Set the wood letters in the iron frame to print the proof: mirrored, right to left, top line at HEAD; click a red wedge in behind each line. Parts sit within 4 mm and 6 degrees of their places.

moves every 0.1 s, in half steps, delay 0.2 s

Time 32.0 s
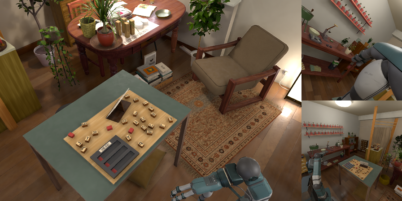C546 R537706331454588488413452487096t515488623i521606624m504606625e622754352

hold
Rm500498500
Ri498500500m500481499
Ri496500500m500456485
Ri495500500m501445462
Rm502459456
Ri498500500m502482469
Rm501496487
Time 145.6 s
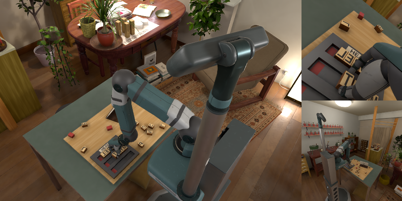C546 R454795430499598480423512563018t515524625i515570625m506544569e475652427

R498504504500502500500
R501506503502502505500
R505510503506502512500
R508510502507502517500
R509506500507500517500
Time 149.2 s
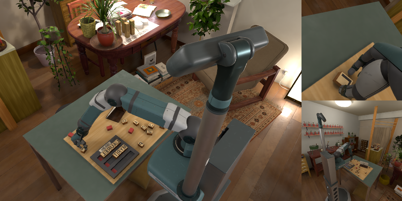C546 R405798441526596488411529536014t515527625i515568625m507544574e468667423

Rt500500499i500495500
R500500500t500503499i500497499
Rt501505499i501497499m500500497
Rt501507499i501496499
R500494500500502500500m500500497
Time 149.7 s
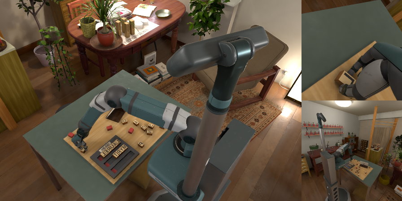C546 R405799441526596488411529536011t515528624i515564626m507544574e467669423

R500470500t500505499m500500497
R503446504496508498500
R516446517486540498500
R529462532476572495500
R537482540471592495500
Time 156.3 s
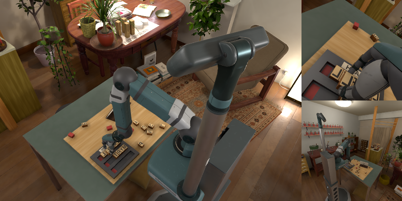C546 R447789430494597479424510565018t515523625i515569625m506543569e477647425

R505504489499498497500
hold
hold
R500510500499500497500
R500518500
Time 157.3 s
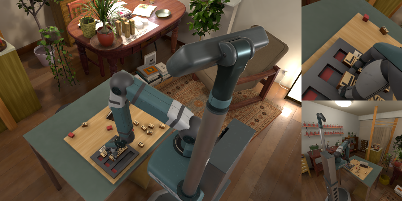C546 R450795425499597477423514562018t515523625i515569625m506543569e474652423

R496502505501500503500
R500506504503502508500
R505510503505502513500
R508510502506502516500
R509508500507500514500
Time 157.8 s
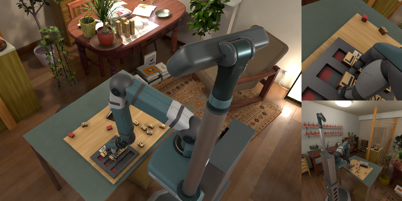C546 R450796426495597478423510563018t515522625i515568625m506543569e473654424

R507504499505500509500
hold
hold
hold
Rt500503500i500498500
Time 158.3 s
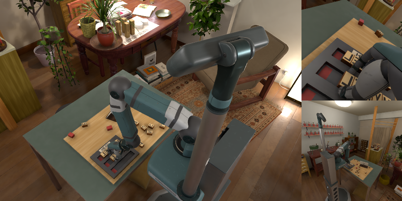C546 R451798426487597482423502563018t515523625i515569625m506543569e471659425

R500500500500502500500t500499500i500499500
Rt500498500i500502500
R499496502t500496500i500504500
R496472505t500496500
R490450511504496500500i500503500m500500501
R468452534514486498500t500497500i500505500m500500503
R443468559524478496500m500500504
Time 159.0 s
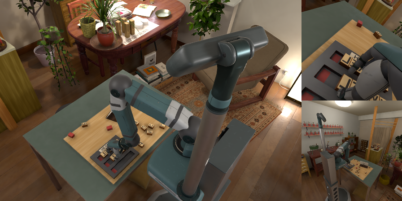C546 R451794427487597482423501564024t515519625i515573626m506543569e472657425

R427486578529472494500
R422496585535468492500m500500502
R419498586537466493500
R418498587537468493500
R420500588536468490500
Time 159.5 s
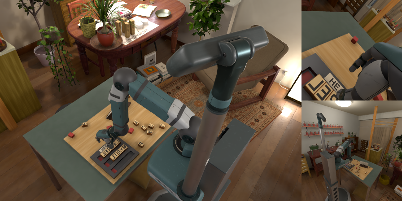C546 R434788445493600504410492543029t515516625i515577626m506543573e477650428

R421502586537466491500
R421502586538466489500
R424502585538468489500m500500501
R424504585538468489500
R426508580538470489500
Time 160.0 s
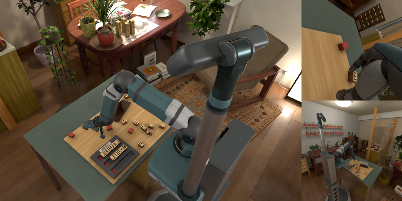C546 R413788470496593536401492510029t515516625i515577626m506543574e476659434

R445518560528476491500
R464526538518486495500
R482518518509494500500
R496506505504498502500
hold
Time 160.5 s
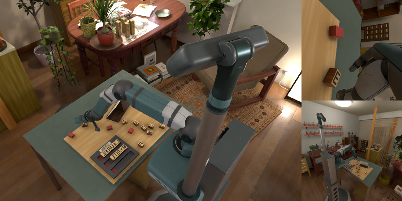C546 R398792487494582557401500488029t515516625i515577626m506543574e474674438

hold
R501516498
R501528498500498500500t500506500i500494500
R501532498
R500526500502498501500t500506500i500494500
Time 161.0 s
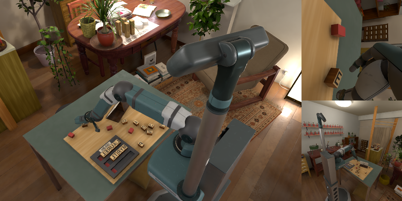C546 R398794487493581558401500488029t515516625i515577626m506543574e473676438

R501516498t500505500i500494500
Rt500505500i500494500
R500500500t500501499i500498499
Rt501504499i501495499m500501498
Rm500500497
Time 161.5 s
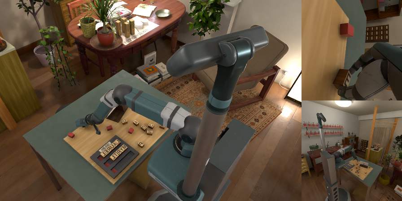C546 R398799487492581559401500487019t515523625i515570626m506543574e473681438

R500500500t500506499m500500497
R500500500496504500500i500495499m500500497
R498500504477518498500
R497498507459536498500
R497498510448550502500t501505499m500500498
R497498510446558507500
R499500511447566513500
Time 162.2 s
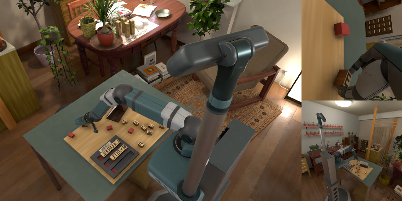C546 R397799487500589545400500500018t514523624i515569626m506544570e473681439

R502500510450570521500
R505500509454572527500
R507502508458574533500
R508502506462570537500
R509504504467564542500
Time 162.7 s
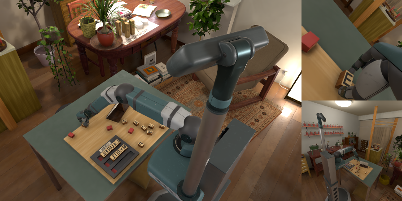C546 R397799488498600498418499558018t515523624i515569626m506544568e475683442

R510504503471558546500
R511506501475552548500
R511508501480544550500
R509504500485534546500
R504476500495510515500
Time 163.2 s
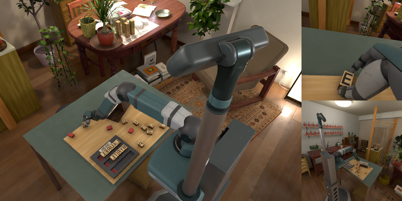C546 R398799488454587482463500593018t515523624i515569626m506544568e476683444

R498446499507486481500
R503438484517464455500
R514450462522444440500
R523470447523432433500
R528486436520424434500
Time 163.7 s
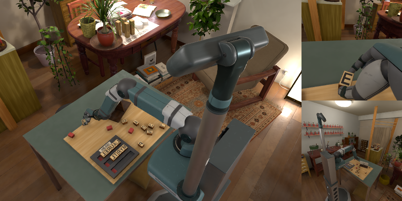C546 R399792487451585482465499594018t515523624i515569626m506544568e477674443

R531498431517418437500
R534500430515412441500
R534500430511410445500
R534502428504408449500
R536504429501406452500
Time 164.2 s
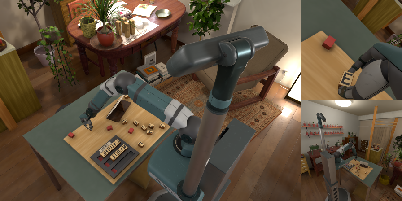C546 R410788471517598490416520550018t515523624i515569626m506544568e476663437

R539504428497404454500
R539504428491404458500
R543504428488402461500
R544502430482402463500
R545502433479404465500
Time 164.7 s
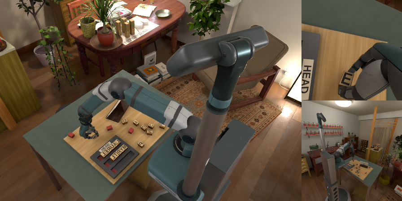C546 R421788454551583523421556475018t515523624i515569626m506544568e471664428

R547502434474404466500
R549500435469406467500
R550500437465408468500
R551500440460410468500
R550500442454412467500
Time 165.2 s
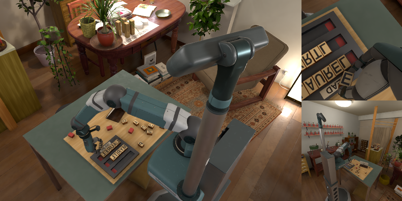C546 R433788437541576550490559420018t515523624i515569626m506544568e467666418

R547502443452418470500
R537512455458436476500
R525518472471458482500
R511514485485478490500
hold
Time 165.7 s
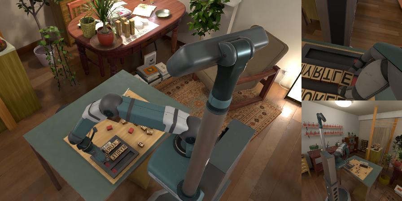C546 R445789422525587543563519425018t515523624i515569626m506544568e464670410

R502500501
hold
hold
R499500502500500500500
R500504500
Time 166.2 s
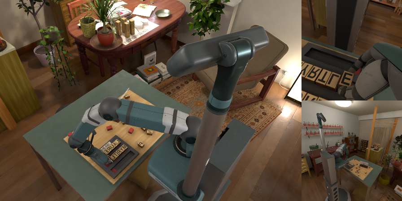C546 R446791420525588539571511430018t515523624i515569626m506544568e463672408

R502512501498498499500
R502516501
R504518502
R504514502
R502510501
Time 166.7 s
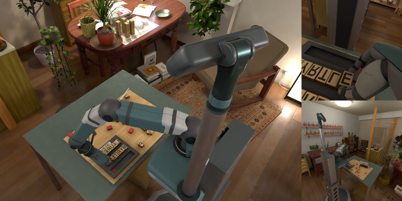C546 R446794420525589539572510431018t515523624i515569626m506544568e463674409

R501506498
R504504497499498502500
R504506497499498497500
R501510503499500488500
R497510505497502483500
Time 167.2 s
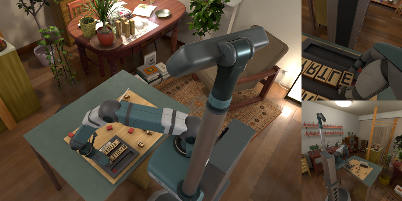C546 R447796420524589539572510431018t515523624i515569626m506544568e463676409

R497508507498502481500t499504499
R497506505498502486500
hold
hold
hold
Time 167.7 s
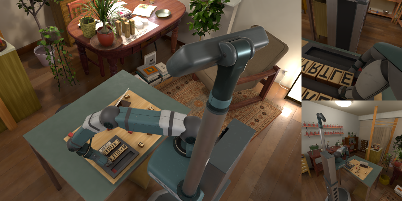C546 R447798421537586536572499430018t515524624i515569626m506544568e462687410

Rt500502500i501497500
R500500500t499500500i500501500
Rt500498500i500502500
R502494501502502501500t500496500i500504500
R505470504504504502500
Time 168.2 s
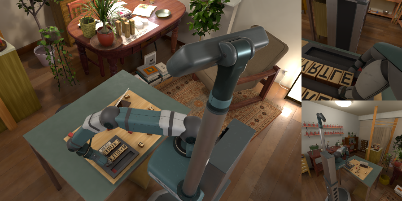C546 R447798421537586537572499430019t515523624i515571626m506544568e462688410

R512448512507510508500t500497500i500503500m500500501
R537454540523532522500t500497500i500504500m500500504
R562472565537556538500t500497500m500500505
R575486580545572546500
R578494582546582548500m500500502
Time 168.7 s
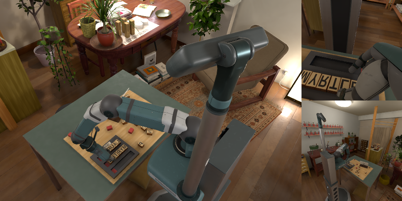C546 R452790427533585541558516420026t515518624i515576626m506543571e464673413

R577498581544586547500m500500501
R573500579540588546500m500500501
R571500578536590546500
R570500580535590548500
R570500580532590549500
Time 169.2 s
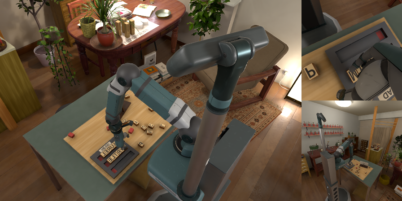C546 R472788449534580549474558423028t515517624i515577626m506543574e480647431

R570500580532590549500
R571500583531588550500
R575500585532586553500
R579502586533586556500
R578506582533580556500
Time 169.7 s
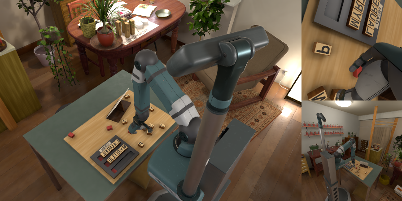C546 R491788470536583543410543493029t515517624i515577626m506543574e498642449

R564518566527560546500
R543528545520540532500
R522522524512520517500
hold
hold
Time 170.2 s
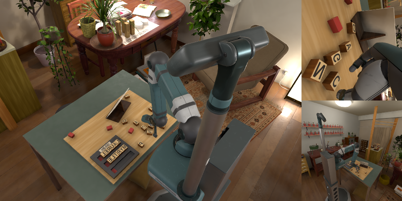C546 R506792486526586543414501551029t515517624i515577626m506543574e511656466

hold
hold
hold
R500514500
R500528500t500505500i500494499
R499532502
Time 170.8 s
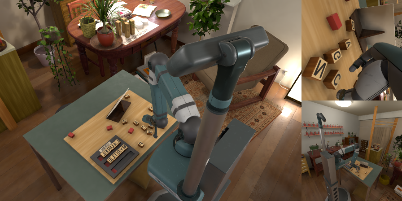C546 R506792487526586544414500551029t515517624i515577626m506543574e512658467

R500526500i500494500
R501516498t500504500i500496500
Ri500496500
Rt500504500i500495500
Rt500501500i500498500
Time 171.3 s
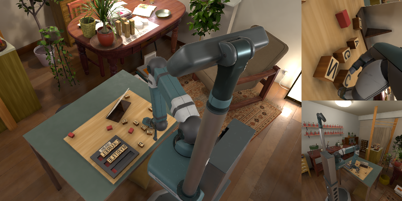C546 R507799487526586544414500551020t515522624i515570625m506543574e511665469

Rt500503499i500497499m500500498
Rm500500497
R499500502497502501500t500505499i500495499m500500497
R500500504483520512500m500500497
R501498507469540523500m500500497
R504498511463554531500t501504500
R505498509465562536500
R505500507469568541500
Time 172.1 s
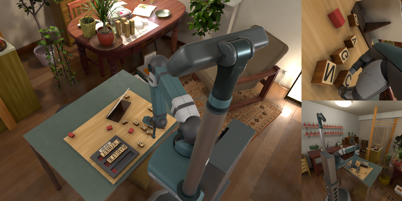C546 R506799487524592530422499563018t514523624i515569625m506544570e513662469

R508500506477572544500
R509500504482572547500
R511502501487572549500
R512504499496568551500
R510500498501556545500
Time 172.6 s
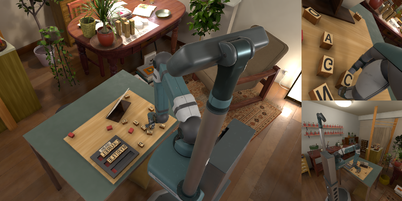C546 R507799487493600499474500597018t515523624i515569625m507544568e518659470

R503474499500518513500
R496450500500478482500
R485446490497446459500
R477458478493430450500
R467476467491420449500
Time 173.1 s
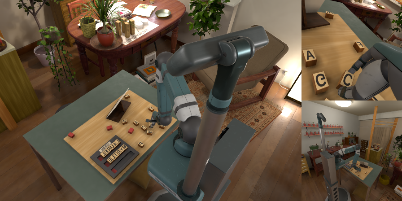C546 R507794487472596501503499600018t515523625i515569625m507544568e520657470

R463490460490414451500
R462498455489410453500
R463500451488410456500
R462502449488408461500
R464502450489408464500
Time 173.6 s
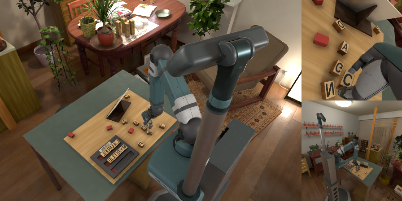C546 R502788478521597492438520576018t515523625i515569625m507544568e513643460

R466502451489408468500
R468502447488406470500
R470502448485406471500
R474502448484406473500
R476502449483404476500
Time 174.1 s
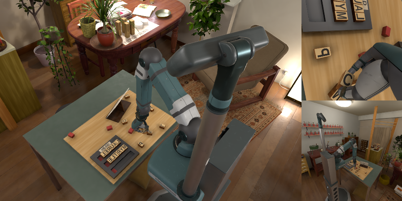C546 R494788466550585516414550503018t515523625i515569625m507544568e501641451

R478502449482404478500
R477500451478406481500
R480500453477406483500
R481498456475406483500
R482498458470408484500
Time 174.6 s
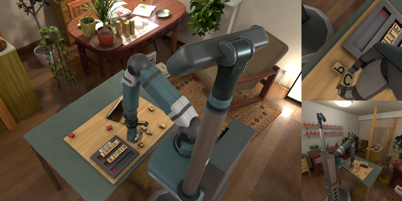C546 R487788453540580545457560432018t515523625i515569625m507544568e489643441

R482498458468408484500
R480498459464408487500
R479500461460410487500t499505499
R478502463457416488500
R481510471464434492500
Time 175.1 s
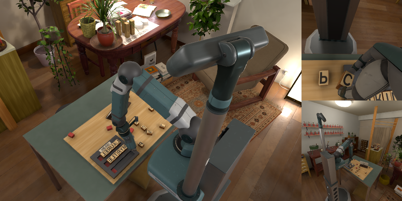C546 R481788441511590543536537414018t515523625i515569625m507544568e481646431

R487518481474456494500
R495514491486478498500
hold
R500500500
hold
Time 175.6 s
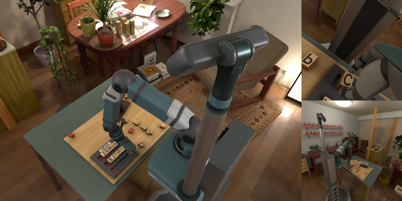C546 R476791433501598519578512438018t514523624i515569625m507544568e475652427

R500500500500502500500
R502508501504510495500
R504516502508516493500
R504518502504512495500
R503516504
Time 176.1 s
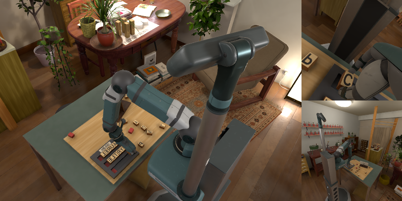C546 R477792434503598521575512435018t514523624i515569625m507544568e475653427

R504512502
R503508499500500500500
R502504496
R504504497t501505499
R502506501496500494500
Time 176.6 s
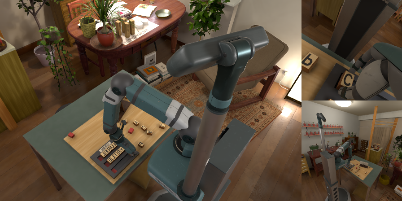C546 R477796434506597522573511433018t514523624i515569625m507544568e474657428

R500508504494502488500
R497510505493502486500
R495508506493502486500
R496504505495500491500
hold
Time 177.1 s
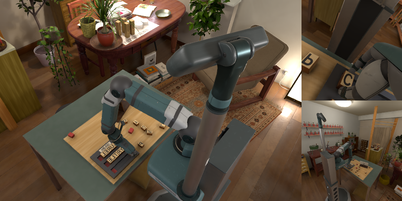C546 R478798434514597519573503432018t514523624i515569625m507544568e472662429

hold
R500500500501502498500t501503500i501497500
Rt500501500i500499500
Rt500499500i500501500
R500494500t500497500i500503500
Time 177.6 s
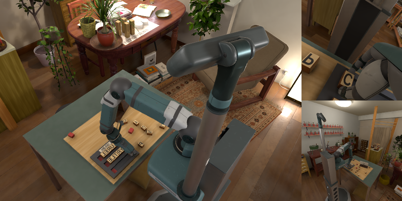C546 R477798435517597517573499431018t514523624i515569626m506544568e472664430

R501472503504504502500t500496500i500503500
R500450509510512503500t500499500i500499500
R503454526527536508500t500496500i500505500m500500503
R505472545544562514500t501496500m500500504
R504488557551578518500t501497500m500500504
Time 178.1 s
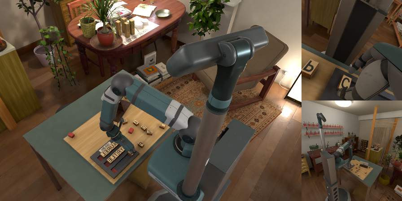C546 R477791436517596522568505427022t514520624i515572626m506544569e474659430

R502498561550584521500m500500503
R500500560547588522500
R500500560542590524500
R500502560539590525500
R501502563534592527500
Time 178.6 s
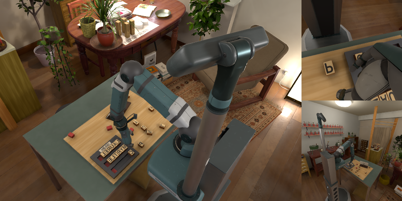C546 R478788453528584547498550413028t515517624i515577626m506543574e483648437

R502500565530592530500
R504498566527592533500
R504498566524592538500
R504498566522590542500
R506496567519588544500
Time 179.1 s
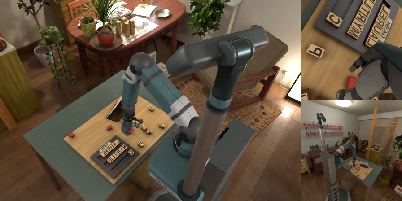C546 R479788470544581538426557465028t515517624i515577626m506543574e492644445

R508496568515588547500
R510500567515586552500
R514504564513578553500
R512516550510560545500
R509526533507540532500
